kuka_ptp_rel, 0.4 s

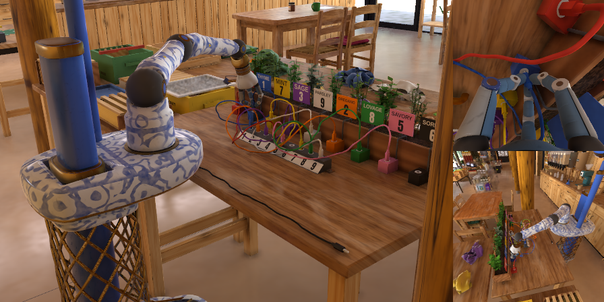R joints -49 79 -58 45 55 59 12, 686 327 889, 31 1 -95, 95 1 31, 6, tips 0 -13 144, 9 5 145, -9 5 145. Torso joints 578. Base. Camera -529 -1269 1505, 52 77 -38, 82 -57 -4

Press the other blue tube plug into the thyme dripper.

PTP_REL {A1 0.01, A2 0.08, A3 0.07, A4 0.01, A5 0.00, A6 -0.11, A7 0.00}
GRIP(38.0)
